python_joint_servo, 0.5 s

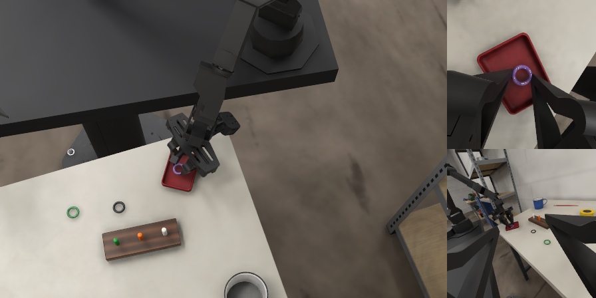R joints 45 -13 156 160 51 11, 283 -172 194, 50 87 -6, 87 -50 1, 66. L joints 39 15 118 20 31 137, 359 184 18, 12 -32 -94, -92 -40 2, 27. Camera 890 173 1339, -39 8 -92, 19 98 1
right.servo_j([0.784, -0.222, 2.720, 2.801, 0.896, 0.190])
right.gripper.move(0.066)
left.servo_j([0.679, 0.259, 2.065, 0.341, 0.541, 2.392])
left.gripper.move(0.027)

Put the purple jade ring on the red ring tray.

left.servo_j([0.677, 0.262, 2.066, 0.345, 0.537, 2.385])
left.gripper.move(0.042)
